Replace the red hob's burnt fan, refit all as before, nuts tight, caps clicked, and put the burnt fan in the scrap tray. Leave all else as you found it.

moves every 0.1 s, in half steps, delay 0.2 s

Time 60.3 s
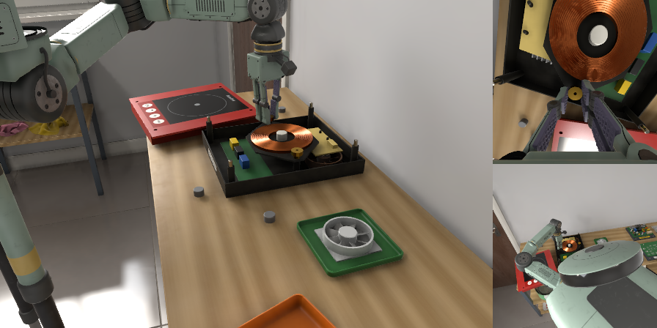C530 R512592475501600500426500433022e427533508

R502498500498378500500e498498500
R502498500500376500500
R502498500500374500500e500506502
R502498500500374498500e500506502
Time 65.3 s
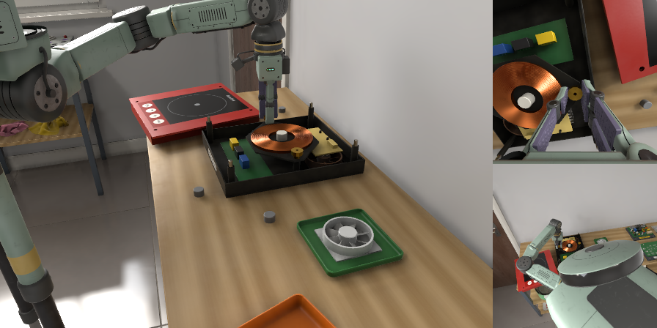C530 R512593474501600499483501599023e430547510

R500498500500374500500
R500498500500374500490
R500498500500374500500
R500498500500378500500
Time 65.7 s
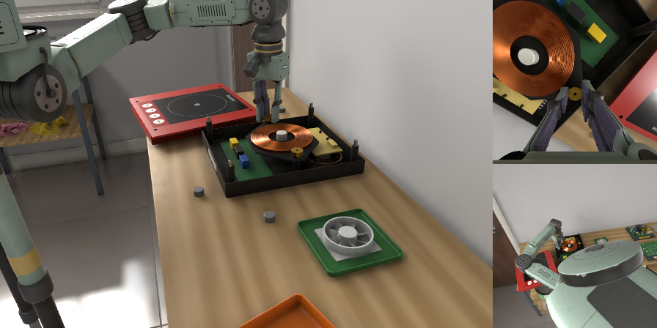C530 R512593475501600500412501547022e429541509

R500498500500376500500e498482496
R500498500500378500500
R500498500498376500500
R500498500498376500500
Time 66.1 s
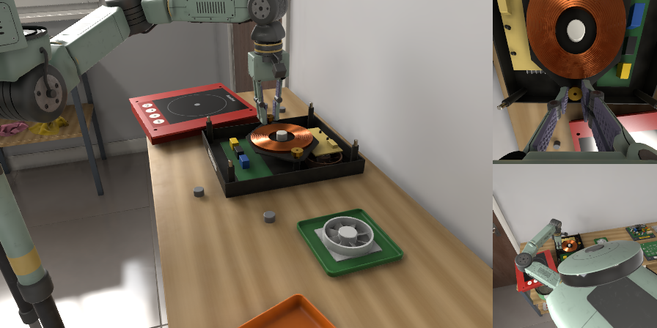C530 R512592475500600500408500462022e428536509

R502498498500378500500
R502498498500376500500
R502498500498376500500e500478492
R502498500498376500500e500488496
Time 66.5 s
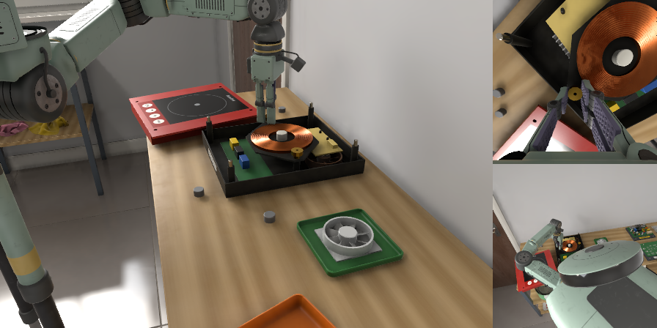C530 R512592475500600500472500404022e427531507

R502498500500376500500e502512504
R502498500500374500500e502512504
R502498500498378500500e500502500
R502498500500376500500e502502500
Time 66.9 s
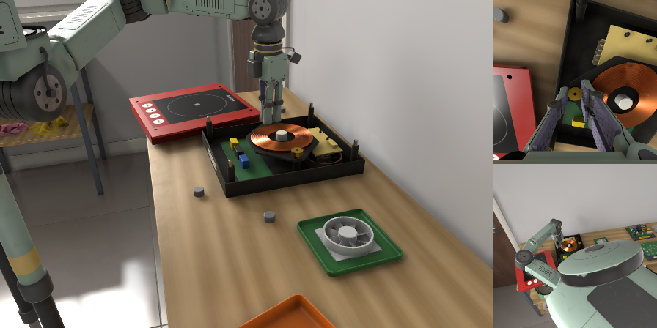C530 R512592474500600500557500418022e427529506

R502498500500374500500
R502498500500376500500e498496500
R502498502500376500500e500504502
R502498502500374500500
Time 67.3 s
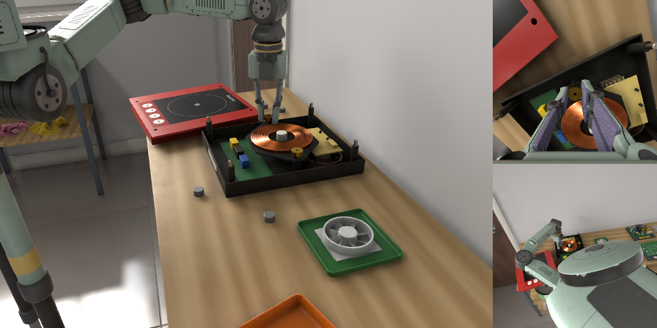C530 R512592474500600500600500493022e427529506

R502498502500380500500
R502498502500424500500
R502498502500470500500
hold
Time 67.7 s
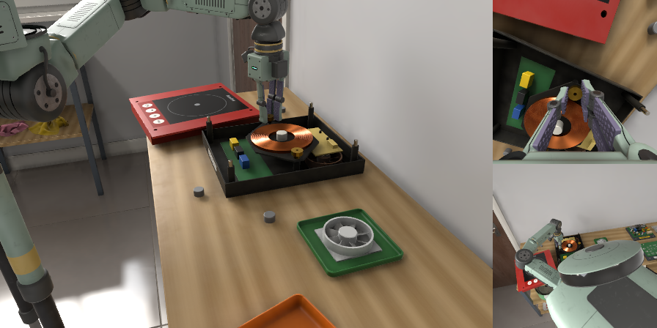C530 R512592474500600500572500569022e427526506

hold
R500500500500500500500
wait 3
R500498502500552500510
R500498502500600500509
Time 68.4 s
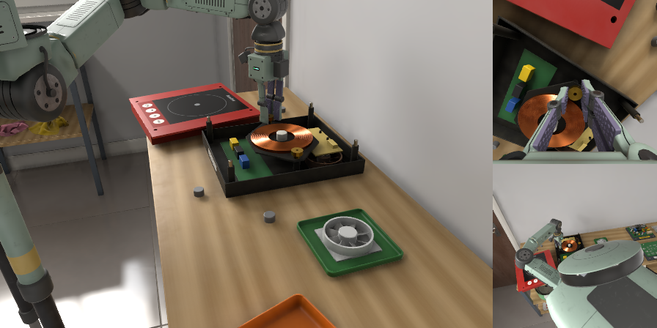C530 R512592474500600500568500574022e427525505

R502498502500624500500
R500498500500624500500
R500500500500622498500
R500502500500622498500
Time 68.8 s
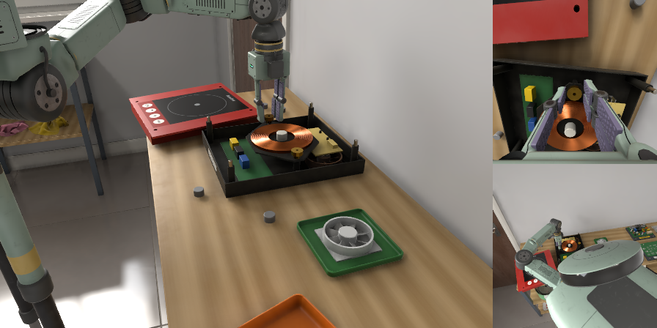C530 R512592475500600500597500525031e428529507

R500500500500626500500
R500500500502624500500
R500500500502626500500e504530506
R500500500500624500500
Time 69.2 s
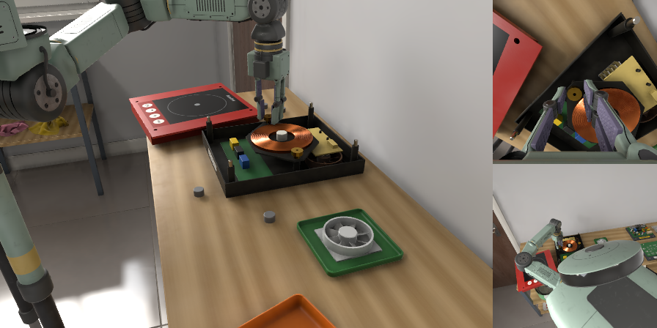C530 R512592475500600499581499442031e428535508

R500500500500624500500
R500500500500624498500
R500500498500622500500
R500500500500622500500
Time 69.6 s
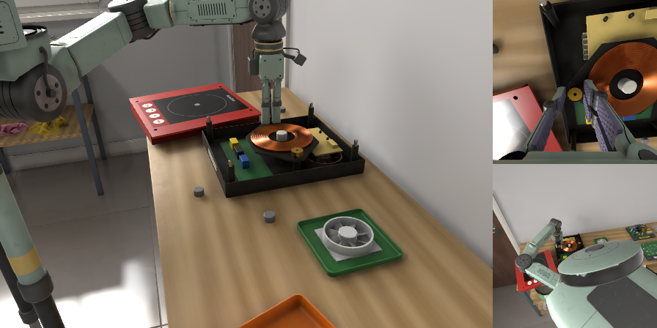C530 R512592475500600500504500400031e429540509

R500502500500624500500
R500502500500624500500
R500500498500626500500
R500500500500626498500
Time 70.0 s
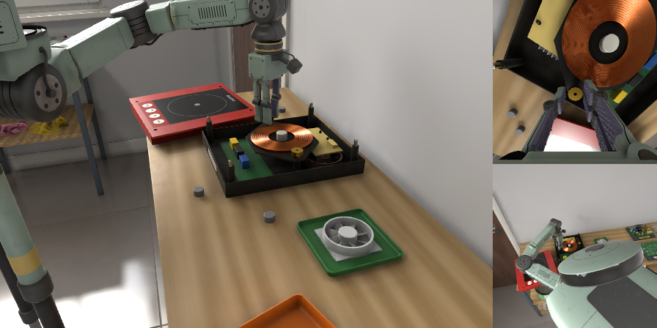C530 R512592475500600499425500433031e430544510

R500500500500622498500e498492500
R500500500502624500500
R500498500502624500500
R500500500500626500500
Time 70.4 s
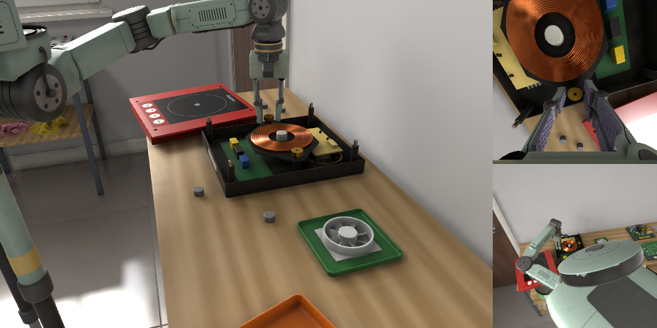C530 R512592474500600499401501517031e430546510

R500500502500626500500
R500500500500624500500
R500500498500624500500
R500500500500608500484
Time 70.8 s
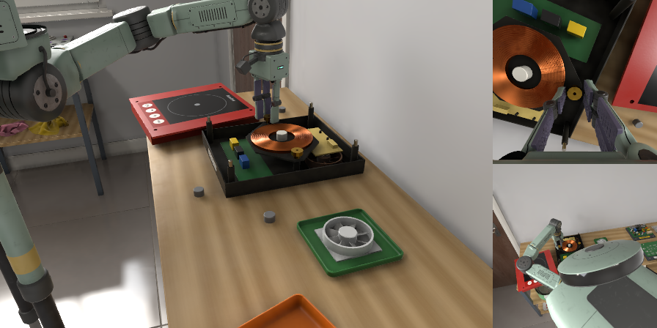C530 R512592475500600500451500587031e430547510

R500500500500532500500
R500500500500444500500e492474500
R500500500500400500500e490454498
R500500500500390500500
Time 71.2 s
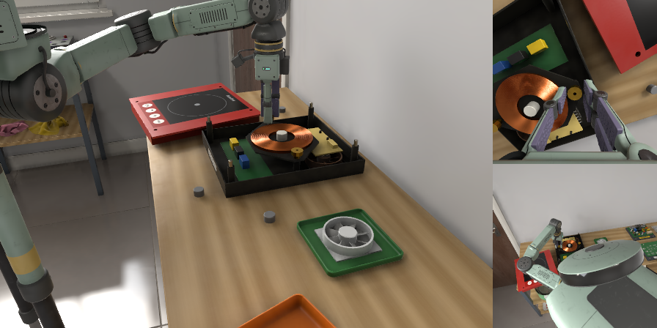C530 R512592474500600499512500599028e431549510

R500500500500390500500
R500500500500390500500
R500500500500390500490
R500500500500388500500
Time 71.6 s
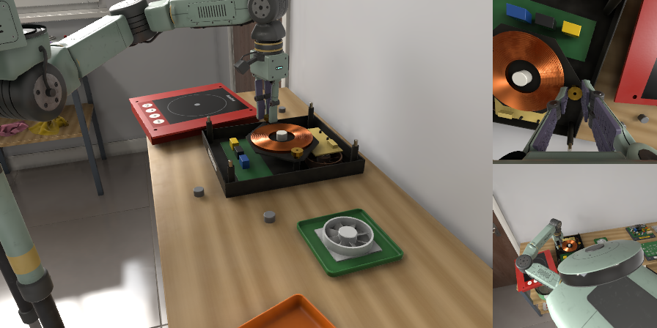C530 R512592475500600500441500581022e429542510

R500500500500388500500
R500500500498388500500
R500498498498388500500
R500498498500390500500e502490496
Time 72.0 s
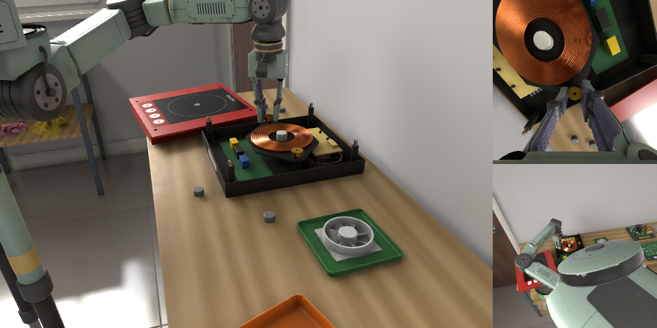C530 R512592475500600500401500515022e428538509

R502498498500390500500
R502498500498390500500
R502498500498384500500
R502498500498378500500
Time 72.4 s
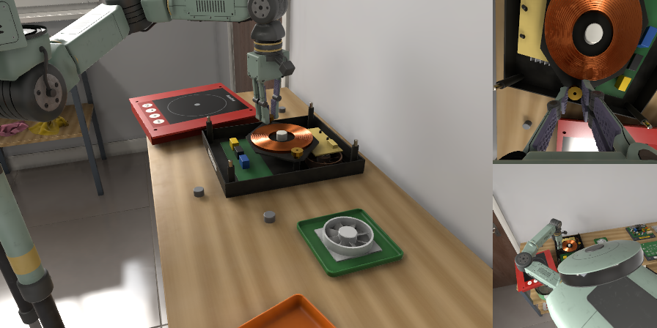C530 R512592475500600500415500447022e428535508

R502496500500378500500
R502496500500374500500e500480492
R502496500498376500500e502508502
R502496500498384500500e500512504
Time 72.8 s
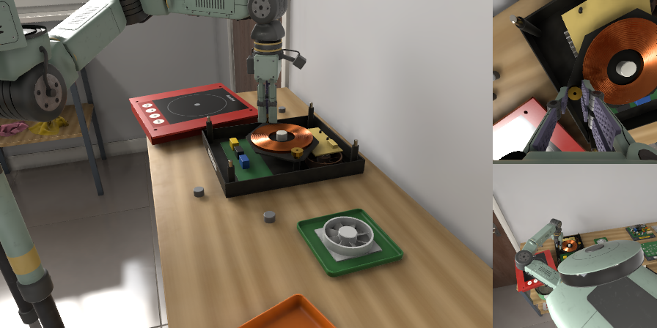C530 R512592474500600500494500400022e427529507

R502498500500424500500
R502498500502472500500
hold
hold
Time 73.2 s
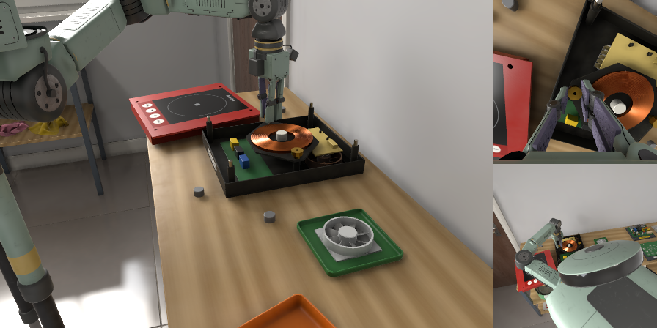C530 R512591474500600499564500423022e427529507

R502478498500514498500
R502458490500526498500
R507456458500538500500
R514468424500548500500
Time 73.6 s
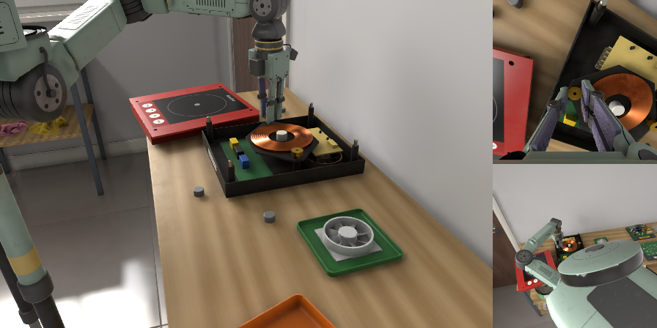C530 R512590474500600500563500423022e428528506

R521482401500552500500
R521490395500552500500
R521494395500550500500
R519498397500550500500
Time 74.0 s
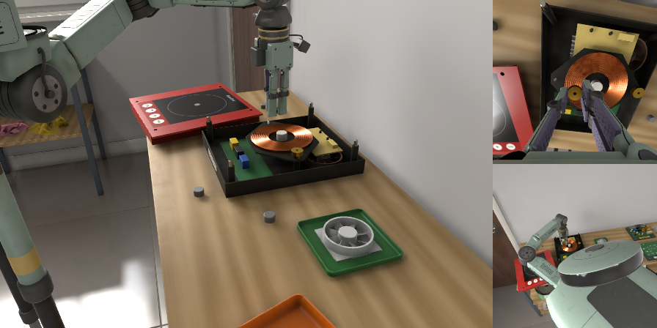C530 R515583461500600500536500407022e434526502

R519498397500550500500
R521500395498552500500
R521502395498550500500
R521510397498550500500
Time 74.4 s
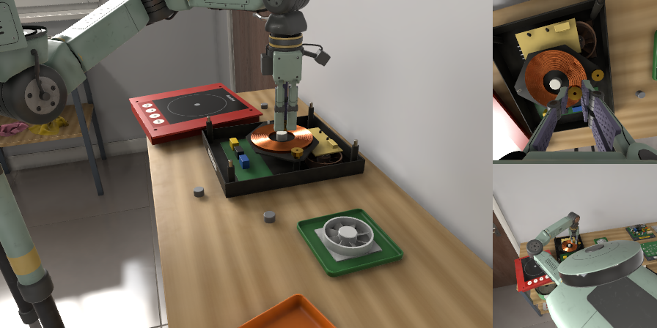C530 R519582439500600501500501400022e448527494

R519530405500550498500
R517554414500552498500
R514570424500550498500
R514574434498550500500
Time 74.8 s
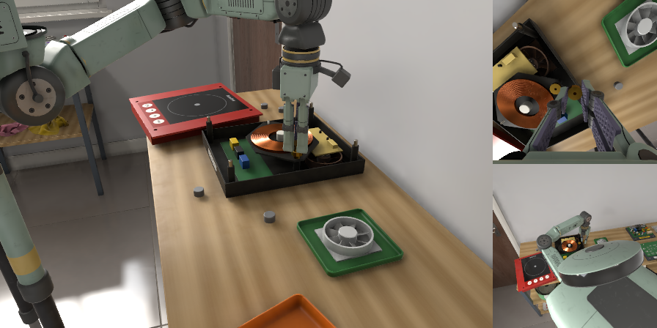C530 R523585418500600500464500407022e461530483

R509564458498550500500
R502550484500550498500
R500532496500544498500
R500516500500532500500
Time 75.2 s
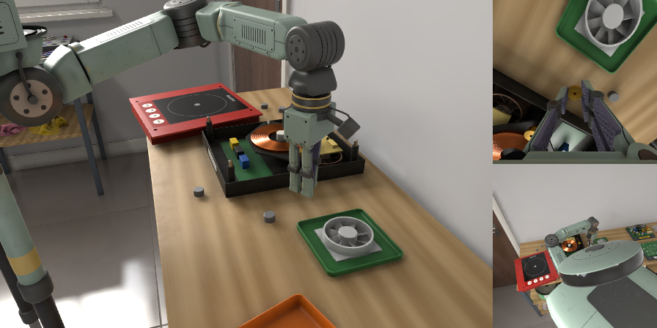C530 R526599404500600500433500426022e470538475

R500506502500518500500
R500502502
hold
hold
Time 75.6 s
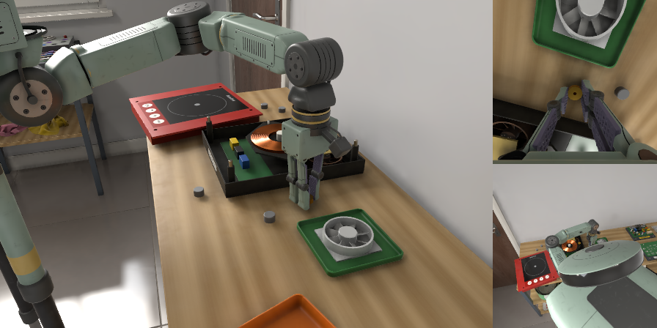C530 R526604404500600500417500445022e471541475

R500500500500500500510
R500500500500500500509
hold
hold
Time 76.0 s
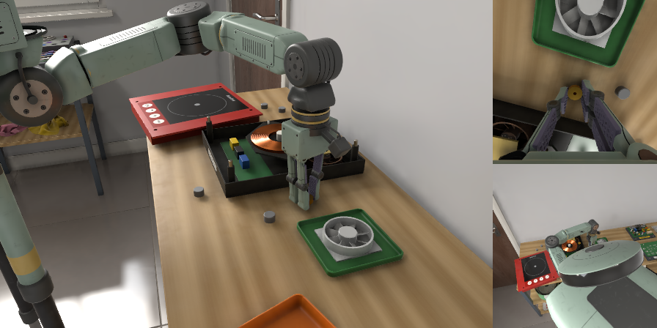C530 R526604404501600500417501445025e470541475

R500490500500514500504
R500474500500538500500
R500452512500566500500
R497438532500588500500
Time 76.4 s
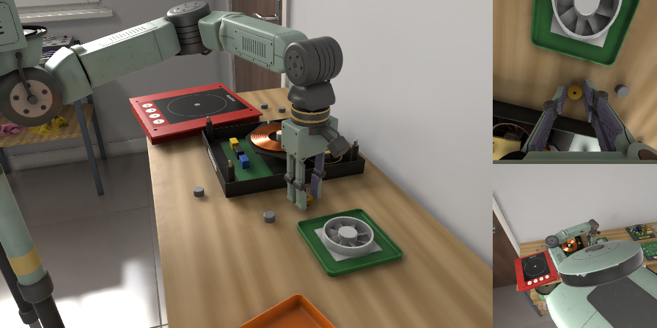C530 R526603404501600500413500451033e470541475

R496434556500602500500
R494438570500606500500e471498539
R494458578502604500500
R494482584502606500500
